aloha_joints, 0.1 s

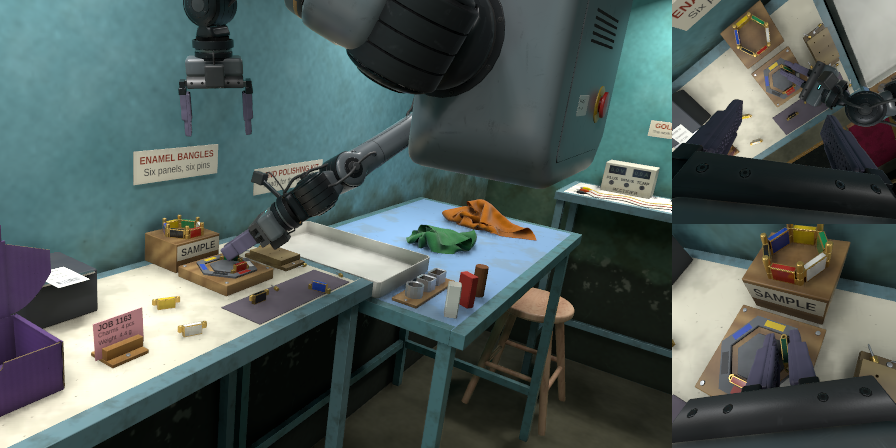R joints 65 37 -107 107 -4 -45 -91, 522 -31 46, 66 38 -64, 50 -87 0, 16. L joints 115 14 -108 88 -71 27 -60, 517 21 293, 0 -14 -99, -71 -70 10, 94. Torso joints 557. Base. Camera -237 770 436, 52 -81 -28, -82 -56 9
[2.008, 0.248, -1.884, 1.528, -1.240, 0.470, -1.038, 1.00, 1.141, 0.639, -1.872, 1.859, -0.067, -0.779, -1.594, 0.17, 0.557, 0.000, 0.000, 0.000]

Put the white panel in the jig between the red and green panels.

[2.008, 0.247, -1.884, 1.527, -1.240, 0.470, -1.039, 1.00, 1.147, 0.645, -1.864, 1.870, -0.084, -0.784, -1.585, 0.23, 0.557, 0.000, 0.000, 0.000]
